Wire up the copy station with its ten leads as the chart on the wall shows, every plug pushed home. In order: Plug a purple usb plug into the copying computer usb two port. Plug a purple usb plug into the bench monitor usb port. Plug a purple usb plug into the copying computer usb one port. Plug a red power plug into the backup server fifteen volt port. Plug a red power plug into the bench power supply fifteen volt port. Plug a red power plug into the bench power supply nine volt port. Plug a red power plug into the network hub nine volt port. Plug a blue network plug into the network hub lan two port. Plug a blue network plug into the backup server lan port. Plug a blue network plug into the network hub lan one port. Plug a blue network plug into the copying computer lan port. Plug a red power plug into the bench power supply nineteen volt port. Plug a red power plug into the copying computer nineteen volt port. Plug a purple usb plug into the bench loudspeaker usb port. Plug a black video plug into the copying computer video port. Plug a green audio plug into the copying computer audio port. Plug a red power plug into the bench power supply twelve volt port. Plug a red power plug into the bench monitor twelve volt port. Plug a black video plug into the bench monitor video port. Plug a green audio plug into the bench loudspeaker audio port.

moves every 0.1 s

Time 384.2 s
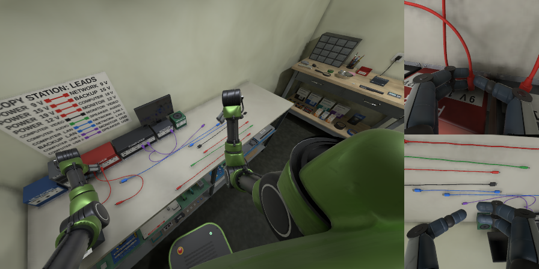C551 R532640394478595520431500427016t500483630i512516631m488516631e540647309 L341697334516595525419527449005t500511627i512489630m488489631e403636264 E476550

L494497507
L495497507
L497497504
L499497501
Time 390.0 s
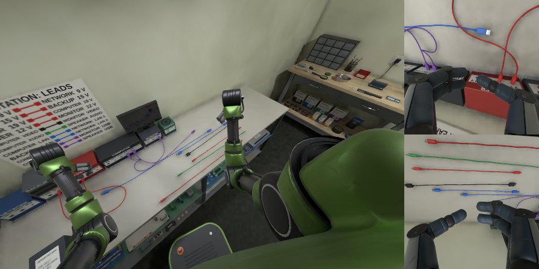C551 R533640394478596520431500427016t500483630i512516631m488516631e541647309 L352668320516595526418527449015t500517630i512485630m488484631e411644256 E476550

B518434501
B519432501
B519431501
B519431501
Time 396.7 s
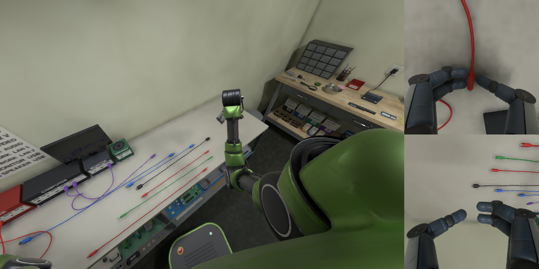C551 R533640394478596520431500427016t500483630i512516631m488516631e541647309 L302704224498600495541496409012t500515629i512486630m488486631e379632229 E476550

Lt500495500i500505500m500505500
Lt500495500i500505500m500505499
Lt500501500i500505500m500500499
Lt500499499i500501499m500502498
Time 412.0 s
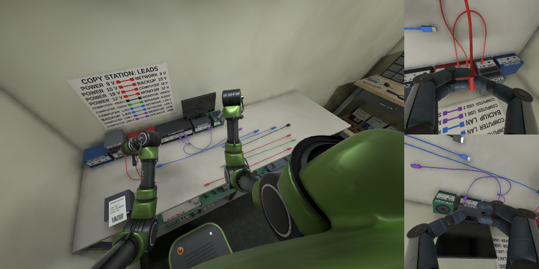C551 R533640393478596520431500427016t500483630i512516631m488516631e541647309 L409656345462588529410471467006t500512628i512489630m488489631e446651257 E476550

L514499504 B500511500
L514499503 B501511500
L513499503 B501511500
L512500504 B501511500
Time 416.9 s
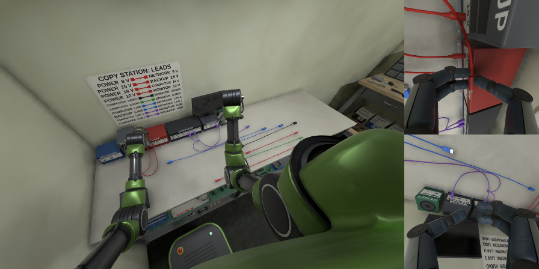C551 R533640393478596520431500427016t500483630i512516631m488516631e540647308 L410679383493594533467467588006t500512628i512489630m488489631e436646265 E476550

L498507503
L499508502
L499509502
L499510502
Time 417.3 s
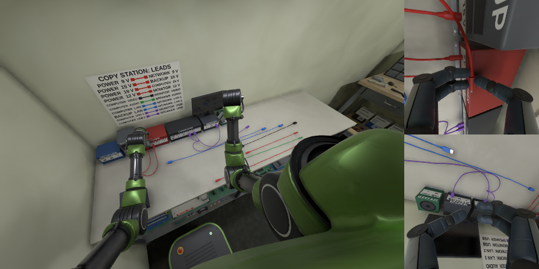C551 R533640394478595520431500427016t500483630i512516631m488516631e540647309 L410681385492594534468465588006t500512628i512490629m488490630e436646266 E476550

L499510501
hold
hold
hold
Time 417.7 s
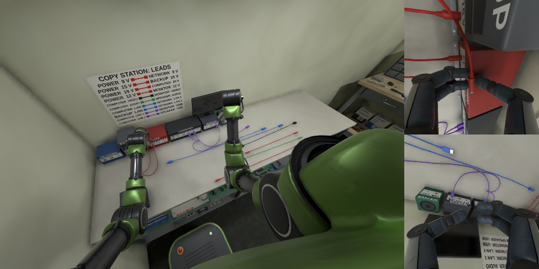C551 R532640394478595520431500427016t500483630i512516631m488516631e540647309 L409681386492593535468465588006t500512628i512489630m488490629e436646267 E476550

L499497493499498499500t500493498i500505499m500505499
L498488483499495499500t500491496i500507497m500507497
L492485468499487497500
L484484455499479496500
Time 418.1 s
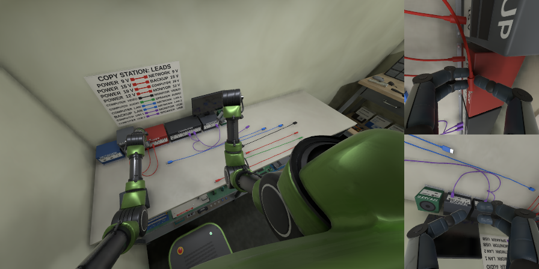C551 R532640394478596520431499427016t500483630i512516631m488516631e540647308 L409680382492594533465466587006t500512628i512489630m488489630e436647263 E476550

L470484446498473495500
L456482444497470495500
L447479445497469495500
L442477446497469495500
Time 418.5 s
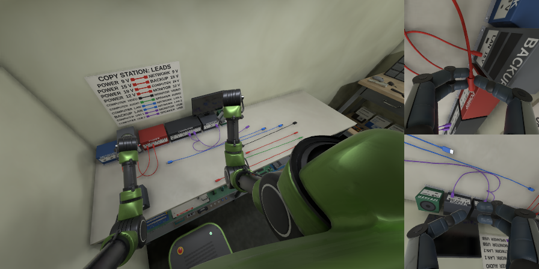C551 R533640393478595520431500427016t500483630i512516631m488516631e540647309 L399675367488595529440470574005t500511628i512489630m488489630e435651256 E476550

L443475445497469495500
L445473443498469495500
L448472440498469495500
L451472438499469495500
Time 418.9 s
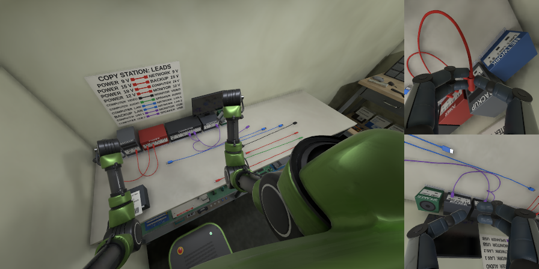C551 R533640393478596520431500427016t500483630i512516631m488516631e541647308 L379666347485596521415476547005t500511628i512489630m488489630e432652253 E476550

L456473440499471495500
L462476444499473495500
L471480452499477496500
L479484462500482496500
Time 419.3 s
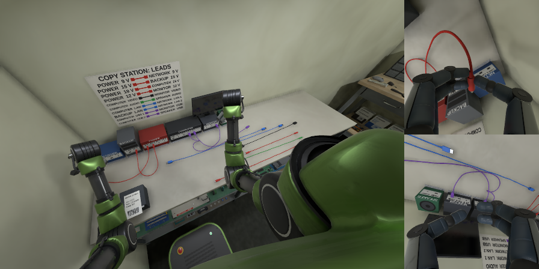C551 R533640394478596520431500427016t500483630i512516631m488516631e541647309 L366658329484597516404481519005t500511628i512489630m488489630e427652251 E476550

L488490475500489498500
L494494487500494499500
hold
L499499498499499500500
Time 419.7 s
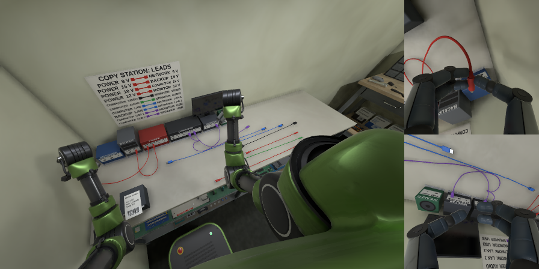C551 R533640394478596520431500427016t500483630i512516631m488516631e541647309 L363656323485598515402483509005t500511628i512489630m488489630e426652250 E476550

L500499499
hold
B500497496
B498487484
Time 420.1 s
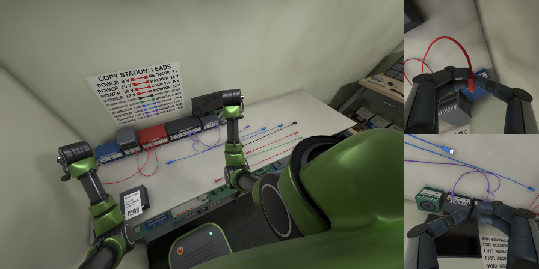C551 R533640394478596520431500427016t500483630i512516631m488516631e541647309 L363656323485598514402484509005t500511628i512489630m488489630e426652251 E476550

B495473466
B493460450
B491451439
B491449436
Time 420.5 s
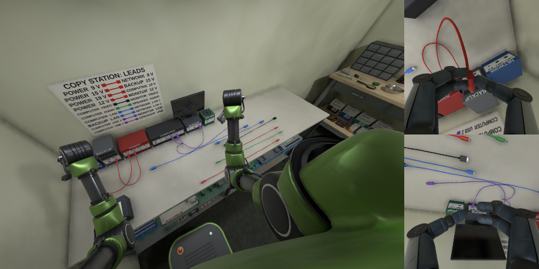C551 R534640394479596520431500427016t500483630i512516631m488516631e548647309 L365656323485598515402484509005t500511628i512489630m488489630e432652254 E476550

B491453441
B493463453
B496476470
hold
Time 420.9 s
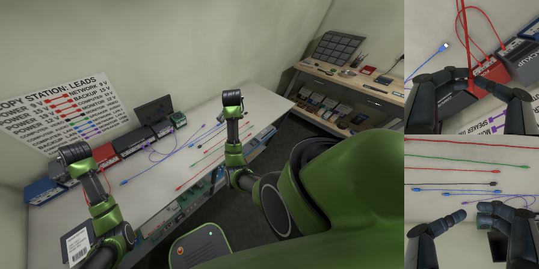C551 R531640393477595520431499427016t500483630i512516631m488516631e539647307 L362655322484598514402483509005t500511628i512489630m488489630e423652250 E476550

hold
hold
hold
hold
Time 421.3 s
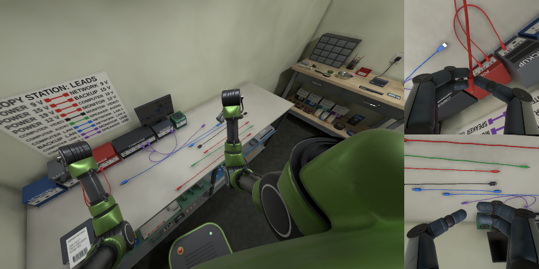C551 R533640394479596520431500427016t500483630i512516631m488516631e542647309 L364656323485598514402484509005t500511628i512489630m488489630e427652251 E476550

hold
hold
hold
hold
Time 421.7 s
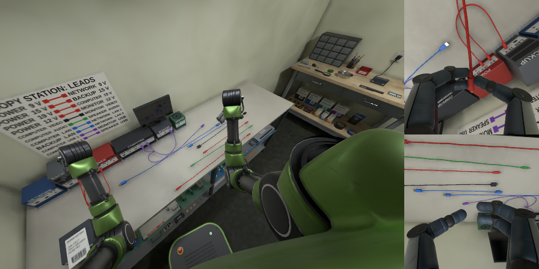C551 R532640393478595520431499427016t500483630i512516631m488516631e540647309 L363656323485598514402483509005t500511628i512489630m488489630e425652251 E476550

hold
hold
hold
L491503495500496499500
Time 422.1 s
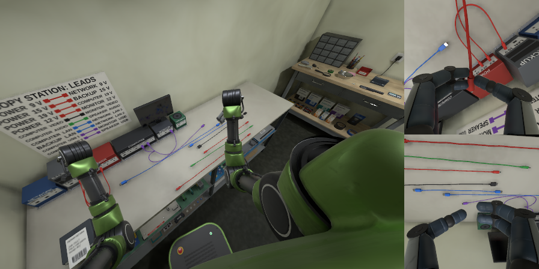C551 R533640393478596520431500427016t500483630i512516631m488516631e541647309 L363656323485598514402483509005t500511628i512489630m488489630e426652251 E476550

L480509491500492498500
L464516484499486496500
L453521479499481496500
L444526472499477495500
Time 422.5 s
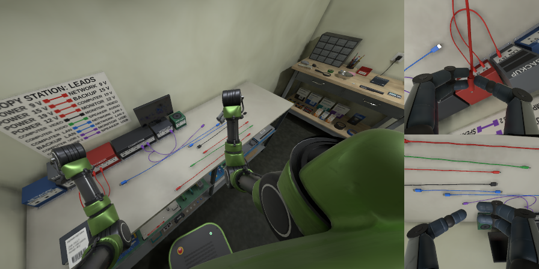C551 R533640394478596520431500427016t500483630i512516631m488516631e540647309 L356659320486598512401486500005t500511628i512489630m488489630e421650251 E476550

L440529466499475495500
L438530461499474495500
L439531458498474495500
L441533455498474496500
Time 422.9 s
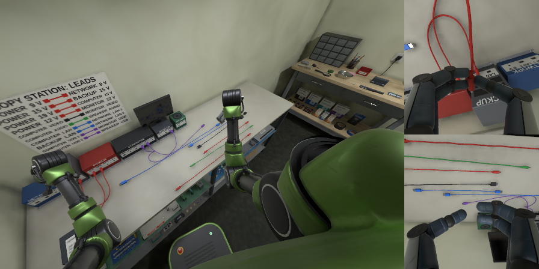C551 R533640393478596520431500427016t500483630i512516631m488516631e541647309 L334670308490599507405493469005t500511628i512489630m488489630e413647251 E476550

L443535455498475497500
L447540460499477498500
L452544470499481498500
L462546489499487499500
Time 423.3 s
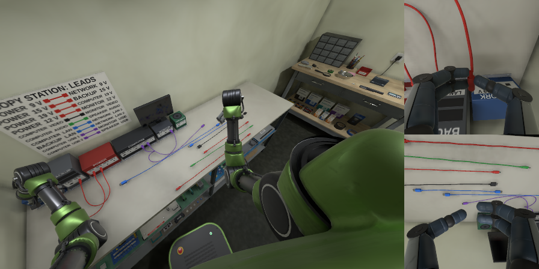C551 R533640393478596520431500427016t500483630i512516631m488516631e541647309 L316683295493600503416496446005t500511628i512489630m488489630e403643251 E476550

L472543505
L482533514
L489521515
L495510510
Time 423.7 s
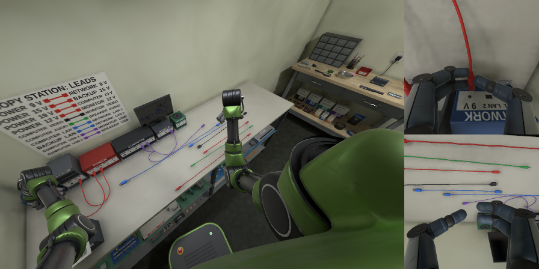C551 R533640393478596520431500427016t500483630i512516631m488516631e541647309 L308695297494600502420496441005t500511628i512489630m488489630e396636255 E476550

hold
hold
L501499500
hold
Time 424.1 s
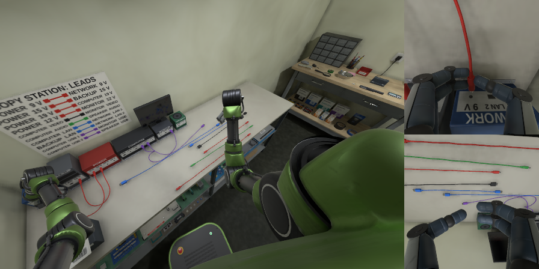C551 R533640393478596520431500427016t500483630i512516631m488516631e541647309 L308696299493600502420496441005t500511628i512489630m488489630e395635256 E476550

hold
L500500501503503501500
L498500502505505502500
L497500503506507503500
L496500504506507504500
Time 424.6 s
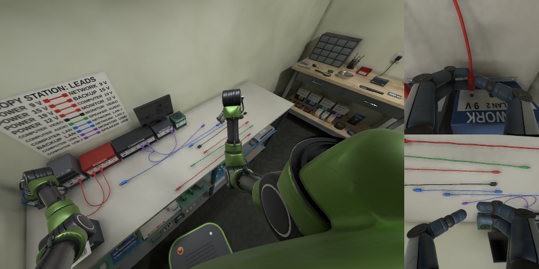C551 R533640393478596520431500427016t500483630i512516631m488516631e541647309 L307697299492599506417497444005t500511628i512489630m488489630e396637254 E476550

L496499504
L496499504
L497499503
L497499503
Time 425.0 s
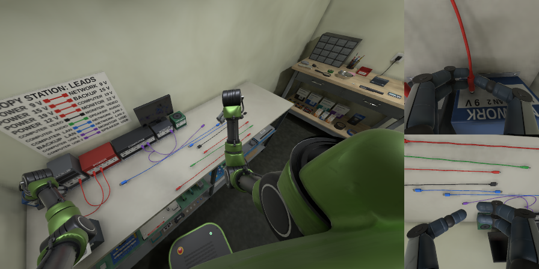C551 R533640394478596520431500427016t500483630i512516631m488516631e541647309 L305697301490599510415496447005t500511628i512489630m488489630e396637254 E476550

L497499504
L497499505
hold
L498498504
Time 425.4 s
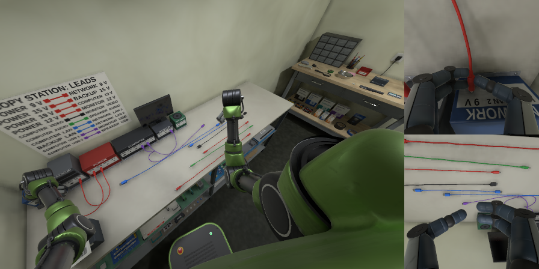C551 R533640394478596520431500427016t500483630i512516631m488516631e540647309 L305697302490599510415496447005t500511628i512489630m488489630e395636255 E476550

hold
hold
hold
L499497502496500497500t500490494i500509496m500509496
L499496501493500494500t500489493i500509495m500510495
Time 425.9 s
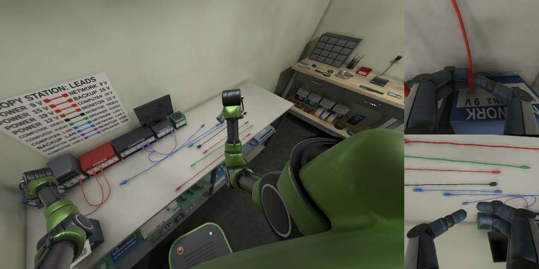C551 R532640394478596520431500427016t500483630i512516631m488516631e540647309 L304697302491599508415497447005t500511628i512489630m488489630e394636255 E476550

L498496503493500494500
L496496506495500496500
L495497508
L495497509
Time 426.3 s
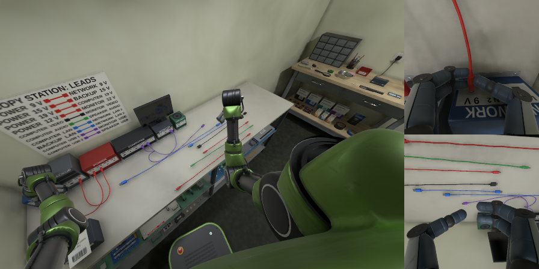C551 R532640394478595520431500427016t500483630i512516631m488516631e540647309 L304697302496600502415498447005t500511627i512489630m488489630e390630259 E476550

L494497510
L494498509
L495498508
L496497507
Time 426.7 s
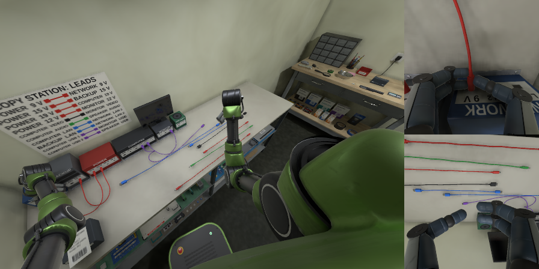C551 R532640394478595520431500427016t500483630i512516631m488516631e540647310 L303697304496600502415498447005t500511627i512489631m488489630e388628261 E476550

L498497504
L500497501
hold
L500497501
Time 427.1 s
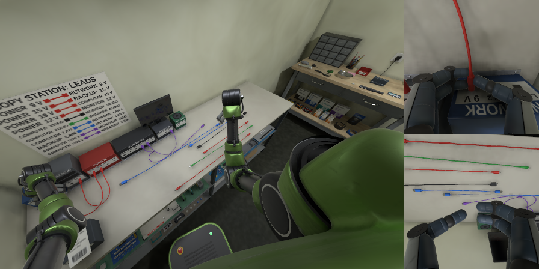C551 R532640394478596520431500427016t500483630i512516631m488516631e541647309 L304697303496600502415497447005t500511627i512489630m488489630e390629259 E476550

hold
hold
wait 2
L501499499
hold
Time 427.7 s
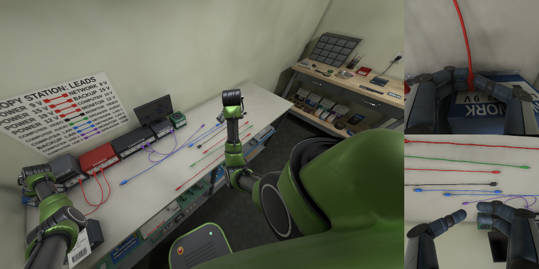C551 R533640394478596520431500427016t500483630i512516631m488516631e541647309 L304696303496600503415498447005t500511627i512489631m488489630e390630259 E476550

hold
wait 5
Lt500490495m500510495
L501498500t500494497i500506497m500506497
L500497501t500501501i500500499m500500499
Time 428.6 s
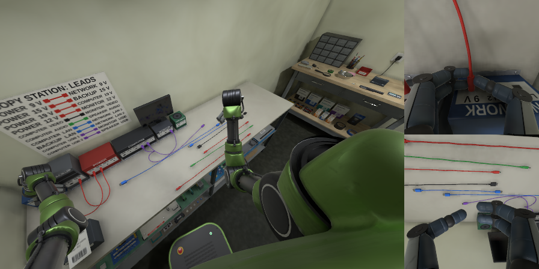C551 R533640393478596520431500427016t500483630i512516631m488516631e541647309 L304696302495600503415497448005t500511627i512489631m488489630e390630258 E476550

Lt500506502i500496500m500496500
Lt500506502i500496500m500495500
Lt500506502i500496500
Lt500503501
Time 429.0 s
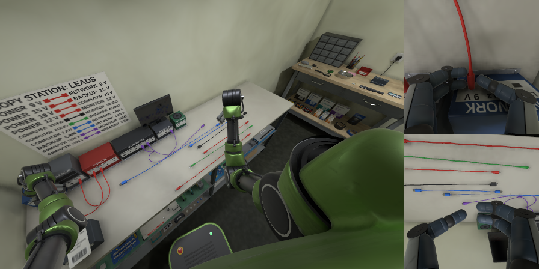C551 R533640393478596520431500427016t500483630i512516631m488516631e541647309 L304696303495600502415497448015t500517629i512485631m488485630e390630259 E476550

Lt500501500i500499500
Lt500499500
L502499498i500501500m500501500
hold
hold
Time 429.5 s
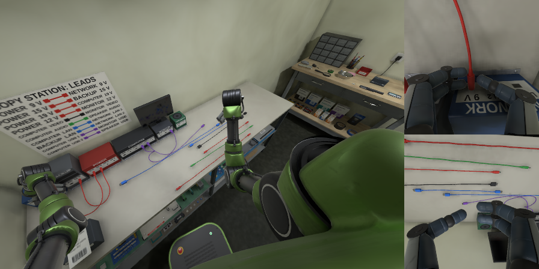C551 R533640393478596520431500427016t500483630i512516631m488516631e541647309 L304696303496600502415497448016t500517630i512484631m488484631e390630259 E476550

L502498498
L502491498
L502482497
L504469493
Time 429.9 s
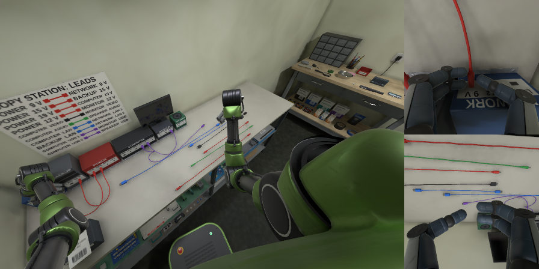C551 R533640393478596520431500427016t500483630i512516631m488516631e541647309 L304693302496600502415497448015t500517630i512484631m488485631e391631258 E476550

L508459487
L515450479
L521447474
L523451472
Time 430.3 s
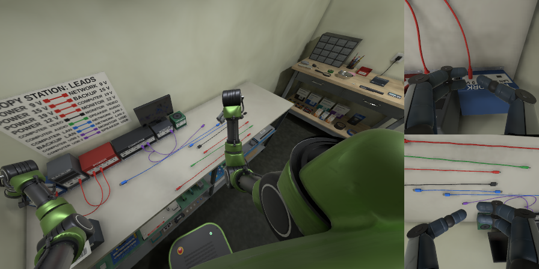C551 R533640393478596520431500427016t500483630i512516631m488516631e541647309 L309678296495600503415497448015t500517630i512484631m488485631e395636254 E476550

L523459475
L519471480
L514481486
L508490492
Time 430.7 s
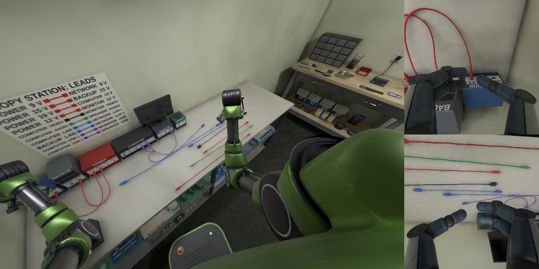C551 R533640394478596520431500427016t500483630i512516631m488516631e541647309 L314669290495600503415497448015t500517630i512484631m488485631e399641250 E476550

hold
hold
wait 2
Lt500503503i500497503m500497503
Lt500517513i500484512m500484513
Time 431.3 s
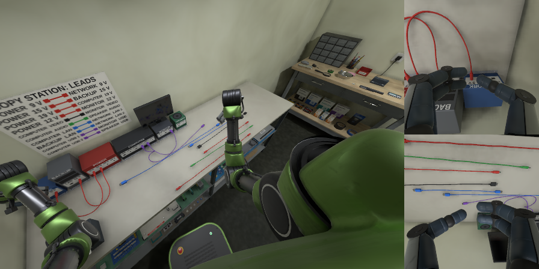C551 R533640393478596520431500427016t500483630i512516631m488516631e541647309 L315668290496600502415497448016t500517630i512484631m488484631e399641250 E476550

Lt500538518i500462518m500462518
Lt500551513i500449513m500449513
Li500461505m500460505
Li500477499m500477499
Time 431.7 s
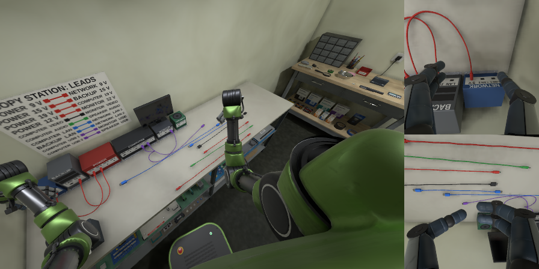C551 R533640393478596520431500427016t500483630i512516631m488516631e541647309 L315668290496600502415497448110t500564648i512437649m488438649e399641250 E476550

Lt500511498i500489498m500488498
hold
hold
R501497499 L501496499t500501499
